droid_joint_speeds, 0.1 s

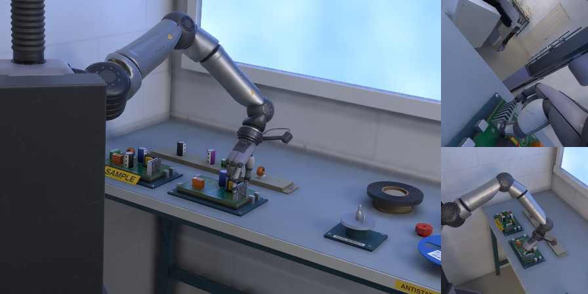R joints 127 43 -63 88 18 -72 144, 121 -516 57, 0 0 -100, -59 80 0, 26, tips 14 12 105, 12 63 106, 5 38 53, -9 36 47. Torso joints 832. Base. Camera -1438 174 715, 88 -36 -31, -36 -93 6

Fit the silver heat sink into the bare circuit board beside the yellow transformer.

[0.01, -0.01, -0.01, 0.01, 0.00, 0.01, 0.00, 0.64, -0.002, -0.016, -0.001, -0.003, 0.015, 0.001, 0.000, 0.000, 0.000, 0.000, 0.000, 0.000, 0.000, 0.000, 0.000, 0.00]
